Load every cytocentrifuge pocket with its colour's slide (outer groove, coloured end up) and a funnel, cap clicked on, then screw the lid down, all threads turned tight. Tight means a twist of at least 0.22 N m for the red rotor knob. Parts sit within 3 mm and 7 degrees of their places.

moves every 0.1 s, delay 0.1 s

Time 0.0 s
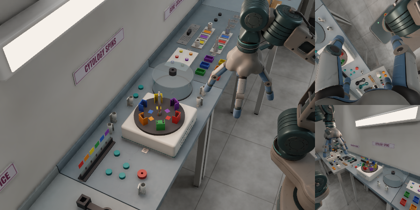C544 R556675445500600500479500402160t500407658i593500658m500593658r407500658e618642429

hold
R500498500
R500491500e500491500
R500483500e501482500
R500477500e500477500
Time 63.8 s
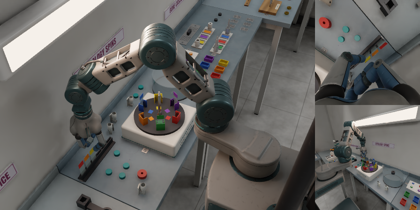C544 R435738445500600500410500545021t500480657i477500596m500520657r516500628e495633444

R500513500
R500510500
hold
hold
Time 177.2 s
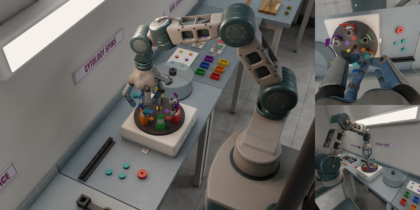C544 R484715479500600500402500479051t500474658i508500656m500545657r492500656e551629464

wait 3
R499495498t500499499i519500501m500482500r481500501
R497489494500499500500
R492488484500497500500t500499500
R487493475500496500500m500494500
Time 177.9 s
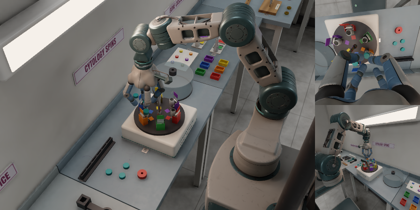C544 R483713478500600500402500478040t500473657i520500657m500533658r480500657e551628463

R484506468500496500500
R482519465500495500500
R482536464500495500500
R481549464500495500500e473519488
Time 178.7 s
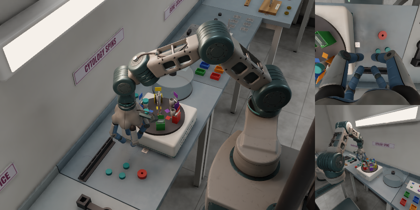C544 R470737450501600501406501465035t500473658i527500657m500527657r473500657e533639454

R490534480500497501500
R494519490
R498508497499499501500
hold
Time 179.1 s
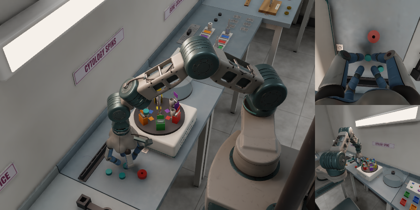C544 R465752441501600501408501461035t500473658i527500657m500527657r473500657e524647450

hold
hold
hold
R500505500
R501509500500501500500
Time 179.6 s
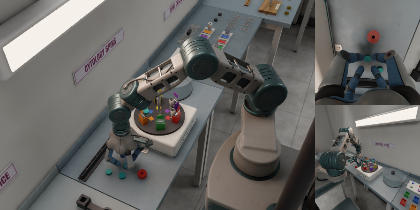C544 R465752441500600500408500460035t500473658i527500657m500527657r473500657e524647450

R501512500
R501512500
R500511500
R500507500
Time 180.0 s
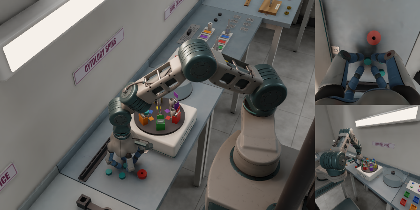C544 R465757441500600500408500461035t500473658i527500657m500527657r473500657e523649450

R500504500
hold
hold
Rt500505500i495500500m500495500r505500500
hold
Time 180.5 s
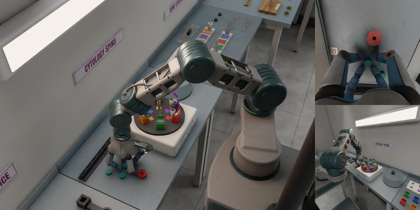C544 R465759441500600500408500461035t500473658i527500657m500527657r473500657e522650450

Rt500506500i495500500m500495500
Rt500505500i495500500m500495500r505500500
Rt500505500i495500500m500495500r505500500
Rt500506500i495500500m500495500r505500500
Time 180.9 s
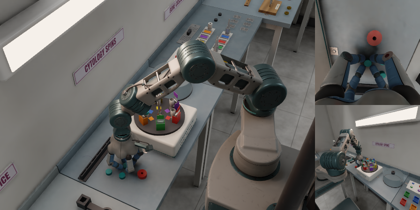C544 R465759441500600500408500461024t500479658i521500657m500522657r478500657e522650450

Rt500501499i499500499m500499499r501500499
Rt500504498i494500497m500494497r505500497
R500501499r506500497
R500499500i495500498r505500498
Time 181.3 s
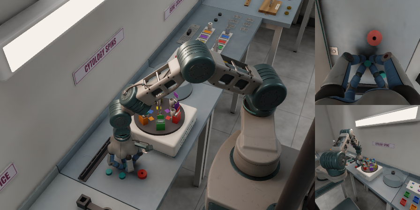C544 R465759441500600500408500461020t500481657i519500657m500520657r481500657e522650450

R500496500
R500492500
R500493500
R500496500
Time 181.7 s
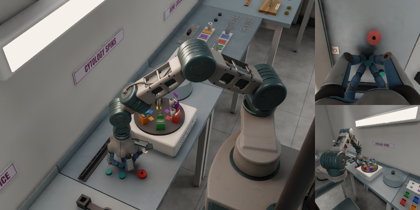C544 R465756441500600500408500461019t500481658i519500657m500520657r481500657e523649450

hold
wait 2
Rt500503499i501500500m500497499r499500500
hold
Ri501500500r499500500
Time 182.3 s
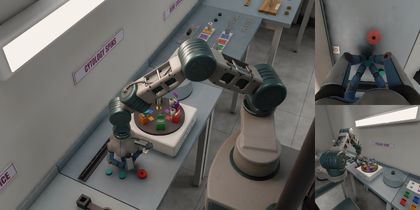C544 R465756441500600500408500461019t500481658i519500657m500520657r480500657e523648450

Ri501500500r499500500
Ri501500500m500496498
Ri501500500
Ri501500500
